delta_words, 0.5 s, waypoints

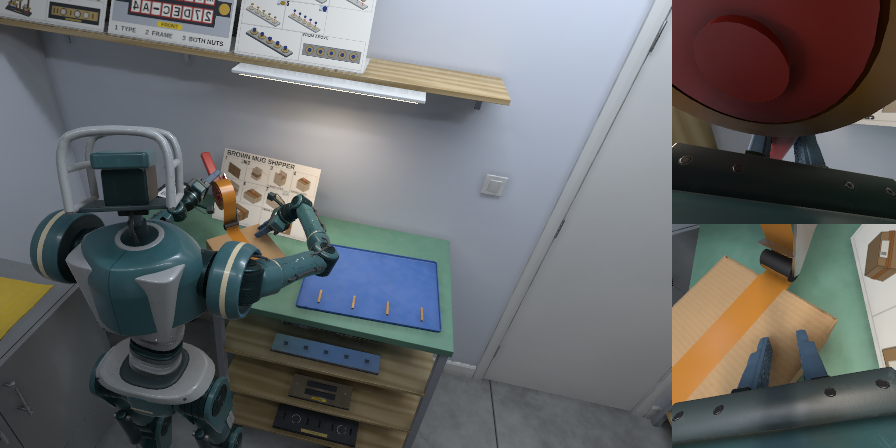R -187 985 1261, -71 70 9, 12 0 99, 30. L -371 847 1410, 49 -28 82, -33 82 47, 22. Base. Camera 1104, 6 59 81, 100 -10 0

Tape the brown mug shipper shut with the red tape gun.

R right 1 down 12 near 2 tipnear 1 tipright 1 L left 27 down 82 away 43 tipnear 18 tipright 12 close 22 B500500500
